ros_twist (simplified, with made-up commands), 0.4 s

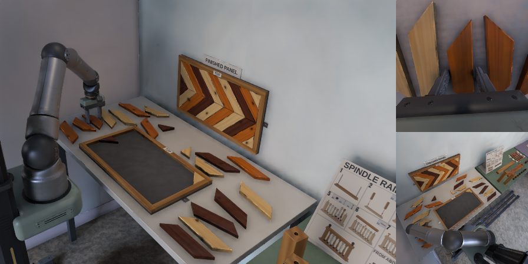R 463 425 9, 0 0 -100, -100 1 0, 53. Base. Camera -322 -1102 888, 62 62 -49, 73 -68 6

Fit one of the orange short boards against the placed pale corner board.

twist: {linear: {x: 0.000, y: 0.000, z: 0.015}, angular: {x: 0.00, y: 0.00, z: 0.00}}
gripper: {position: 0.033}
cmd_vel: {linear: {x: 0.000, y: 0.000}, angular: {z: 0.000}}
